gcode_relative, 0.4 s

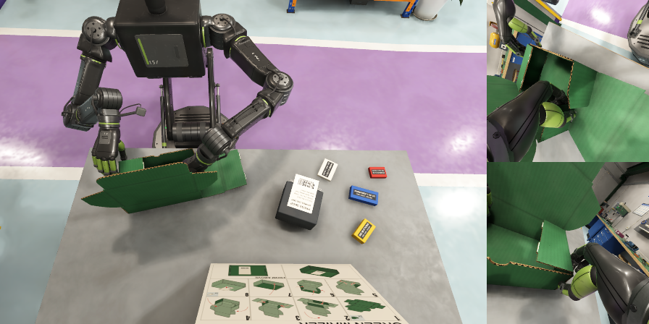R 514 -126 864, 28 1 -96, 95 -14 27, 34, tips 16 23 123, 18 75 125, 4 69 124, -13 71 122, -27 73 109. L 558 116 820, 34 8 -94, 15 98 14, 0, tips 18 -41 125, 21 -56 124, 4 -49 124, -12 -50 122, -27 -52 109. Base. Camera 922 244 1657, -46 3 -89, 5 100 2

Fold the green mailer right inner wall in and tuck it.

T1 G91 G1 X-5.3 Y1.1 Z0.2 A0.4 B0.9 C2.4 S58.8
T1 M100 (thumb) -0.7 -22.6 3.1
T1 M100 (index) 1.9 17.9 2.0
T1 M100 (middle) -0.1 13.3 2.1
T1 M100 (ring) 0.0 12.1 0.0
T1 M100 (little) 0.0 10.4 0.1
T2 G91 G1 X0.0 Y-0.3 Z0.0 A0.0 B0.0 C0.0 S0.3
